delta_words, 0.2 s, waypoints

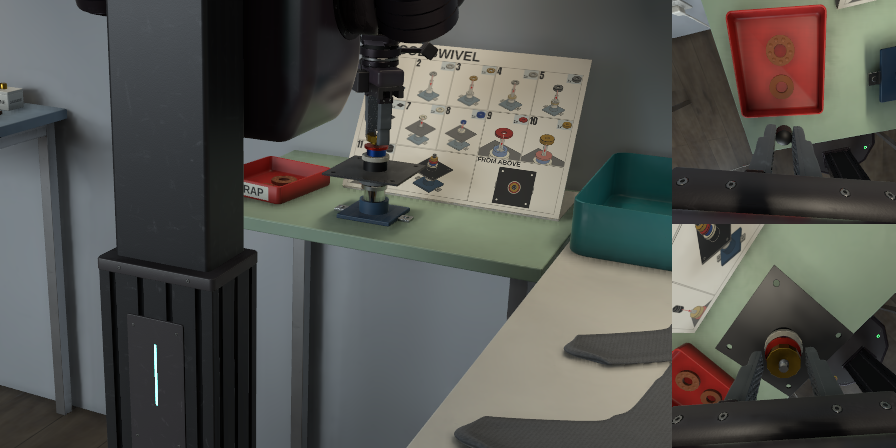R 82 414 1729, 1 100 0, 32 0 -95, 45. L -134 403 1825, 0 100 0, 74 0 -67, 17. Base. Camera 560, 1 32 95, 100 -3 0

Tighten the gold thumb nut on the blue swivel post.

R right 0 ccw 27 L right 0 close 17 B500500500
